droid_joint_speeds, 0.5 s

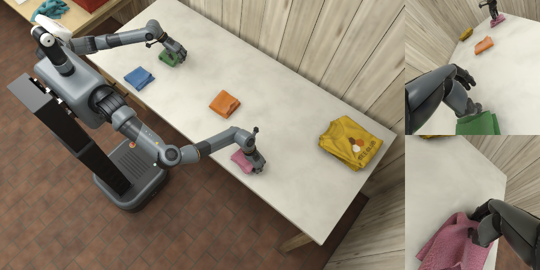R joints -4 67 -7 72 45 -69 86, 399 -720 820, 2 21 -98, -4 -98 -21, 7, tips 18 41 118, 25 64 123, 6 66 122, -14 67 121. L joints 38 27 -40 91 64 -61 -26, 593 -12 884, 3 -11 -99, -32 94 -12, 44, tips 17 -17 123, 26 -77 125, 6 -77 125, -15 -77 121. Torso joints 685. Base. Camera -128 -928 2230, 30 32 -90, 66 -75 -4

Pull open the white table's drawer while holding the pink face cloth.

[-0.02, 0.00, 0.01, 0.05, -0.01, -0.02, 0.03, 1.00, 0.001, 0.008, -0.004, -0.002, -0.010, -0.004, 0.000, -0.008, -0.001, -0.001, -0.010, 0.001, 0.00, 0.00, 0.00, 0.00, 0.00, 0.00, 0.00, 0.54, 0.000, 0.000, 0.000, 0.000, 0.000, 0.000, 0.000, 0.000, 0.000, 0.000, 0.000, 0.000, 0.000, 0.000, 0.000, 0.000]
